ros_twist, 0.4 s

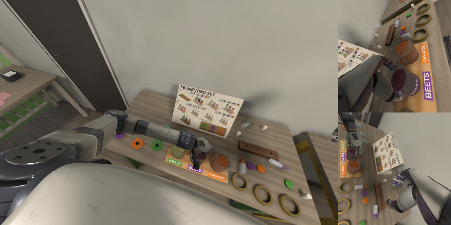R 441 -460 427, 0 0 -100, 64 77 0, 44, tips 15 17 124, 24 76 125, 6 77 125, -10 40 66, -21 39 60. L 377 -65 120, 1 0 -100, -54 84 0, 72, tips 15 -4 125, 24 -91 126, 6 -92 125, -10 -43 56, -22 -41 51. Base. Head 20 52. Camera 121 26 768, 57 21 -79, 35 -94 0

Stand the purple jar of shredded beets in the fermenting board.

right_twist: {linear: {x: 0.000, y: 0.000, z: 0.000}, angular: {x: 0.00, y: 0.00, z: 0.00}}
right_gripper: {position: 0.045}
right_thumb: {thumb_x: 0.000, thumb_y: 0.000, thumb_z: 0.000}
right_index: {index_x: 0.000, index_y: 0.000, index_z: 0.000}
right_middle: {middle_x: 0.000, middle_y: 0.000, middle_z: 0.000}
right_ring: {ring_x: 0.000, ring_y: 0.000, ring_z: 0.000}
right_little: {little_x: 0.000, little_y: 0.000, little_z: 0.000}
left_twist: {linear: {x: 0.001, y: -0.001, z: -0.001}, angular: {x: 0.00, y: 0.00, z: 0.00}}
left_gripper: {position: 0.077}
left_thumb: {thumb_x: -0.006, thumb_y: 0.112, thumb_z: 0.017}
left_index: {index_x: 0.006, index_y: -0.064, index_z: 0.002}
left_middle: {middle_x: 0.000, middle_y: -0.056, middle_z: 0.007}
left_ring: {ring_x: 0.000, ring_y: 0.000, ring_z: 0.000}
left_little: {little_x: 0.000, little_y: 0.000, little_z: 0.000}
cmd_vel: {linear: {x: 0.000, y: 0.000}, angular: {z: 0.000}}
head: {pan: 0.00, tilt: 0.00}
